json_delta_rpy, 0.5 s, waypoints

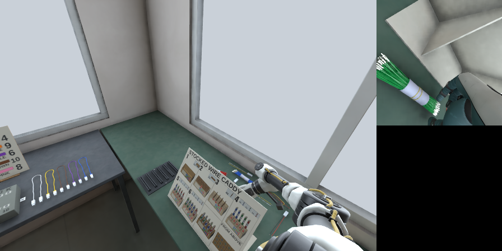R 288 -578 801, 47 -10 -88, 20 98 0, 19, tips 15 23 124, 15 71 126, 6 43 74, -10 40 66, -21 39 60. Base. Head -40 32. Camera 59 -65 1573, 65 -55 -53, -64 -76 0

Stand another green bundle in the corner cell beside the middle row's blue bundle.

{"arm": {"position": {"x": 2.6, "y": 3.1, "z": -6.0}, "rotation": {"roll": -0.4, "pitch": 0.3, "yaw": -0.1}, "grip": 0.13, "thumb": {"thumb_x": 1.0, "thumb_y": 5.0, "thumb_z": 0.0}, "index": {"index_x": 0.0, "index_y": -6.0, "index_z": 0.0}, "middle": {"middle_x": -0.1, "middle_y": 0.1, "middle_z": 0.2}, "ring": {"ring_x": -0.1, "ring_y": 0.1, "ring_z": -0.3}, "little": {"little_x": -0.2, "little_y": 0.1, "little_z": -0.5}}, "base": {"forward": 0.1, "left": 0.0, "turn_left": 0.0}, "head": {"pan": 1.0, "tilt": 0.1}}
